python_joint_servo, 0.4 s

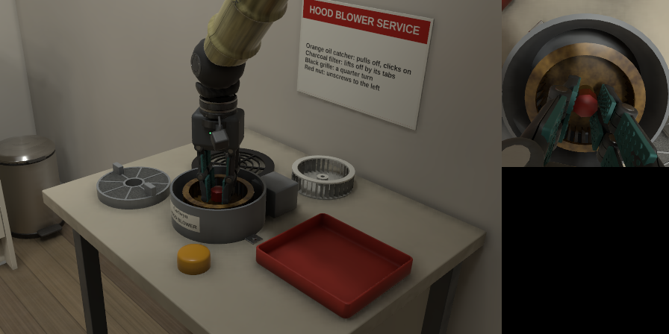R joints 100 29 40 98 94 44 -138, 717 -172 63, 0 0 -100, -35 94 0, 25. Torso joints 797. Camera 3 -684 532, 76 47 -44, 54 -84 2
arm.servo_j([1.743, 0.515, 0.696, 1.715, 1.640, 0.771, -2.402])
arm.gripper.move(0.025)
torso.move(0.797)

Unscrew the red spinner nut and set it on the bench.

arm.servo_j([1.748, 0.514, 0.696, 1.715, 1.647, 0.776, -2.390])
arm.gripper.move(0.037)
